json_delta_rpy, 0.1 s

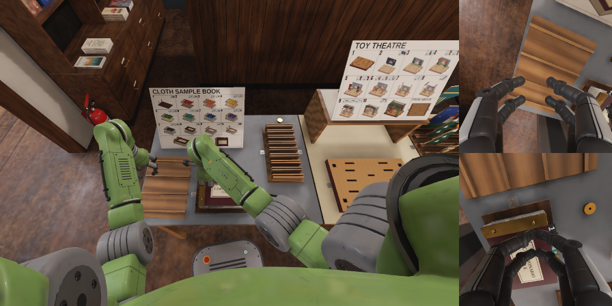R 417 18 889, 0 0 -100, 93 -36 0, 0, tips 19 -6 146, 18 8 146, -18 6 146, -18 -7 146. L 473 262 948, 1 0 -100, 15 -99 0, 34, tips 18 25 147, 18 -25 147, -18 -25 147, -18 25 146. Base. Head -10 60. Camera 98 -11 1649, 49 -9 -87, -17 -98 0

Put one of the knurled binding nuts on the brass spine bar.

{"right": {"position": {"x": 15.6, "y": -0.1, "z": 3.1}, "rotation": {"roll": 0.0, "pitch": 0.0, "yaw": -1.3}, "grip": 0.12, "thumb": {"thumb_x": -0.5, "thumb_y": -6.4, "thumb_z": 0.1}, "index": {"index_x": 0.0, "index_y": 5.7, "index_z": 0.5}, "middle": {"middle_x": 0.0, "middle_y": 7.6, "middle_z": 0.4}, "ring": {"ring_x": 0.0, "ring_y": -6.7, "ring_z": 0.4}}}
